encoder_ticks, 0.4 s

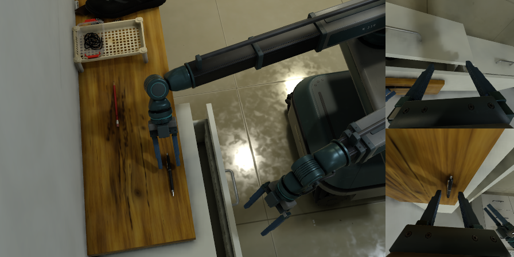R joints -12 177 177 41 -82 -81, 785 152 30, -1 67 -75, -100 -1 1, 42. L joints 20 2 9 0 -57 0, 559 355 8, 52 18 -84, -34 94 0, 80. Torso joints 139. Camera 764 721 1315, -5 -46 -89, -99 15 -3
1906,177,177,2517,1113,1130,42,2276,2,9,2051,1403,2047,80,139

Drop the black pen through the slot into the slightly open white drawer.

1904,177,177,2514,1114,1132,42,2277,2,9,2051,1403,2046,80,137
